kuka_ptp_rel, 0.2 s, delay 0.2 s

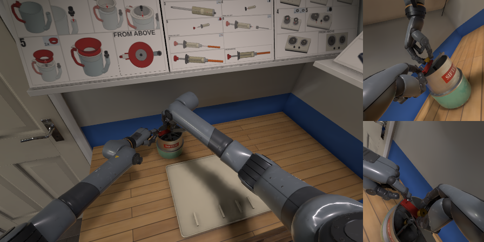R joints 42 25 -28 70 36 -60 8, 741 -175 172, -1 1 -100, 94 33 0, 17, tips 17 31 123, 25 64 125, 6 65 124, -13 40 62. L joints 46 16 -56 59 52 -13 -4, 722 -72 119, 32 -34 -89, -61 64 -46, 0, tips 35 -77 94, 30 -110 120, 6 -40 65, -13 -37 60. Torso joints 837. Base. Camera 146 -28 742, 71 -25 -66, -33 -94 0

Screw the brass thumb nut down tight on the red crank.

R: PTP_REL {A1 2.81, A2 -5.80, A3 -0.14, A4 -6.57, A5 -12.89, A6 -8.52, A7 22.23}
R: GRIP(1.7)
R: SET_thumb({thumb_x -0.2, thumb_y 1.1, thumb_z 0.0})
R: SET_index({index_x -0.1, index_y -2.8, index_z -0.4})
R: SET_middle({middle_x 0.0, middle_y -1.1, middle_z -0.1})
R: SET_ring({ring_x -0.1, ring_y 1.0, ring_z -2.6})
L: PTP_REL {A1 0.06, A2 0.01, A3 -0.08, A4 -0.07, A5 0.17, A6 0.06, A7 -0.07}
L: SET_index({index_x 0.1, index_y 1.2, index_z 1.4})
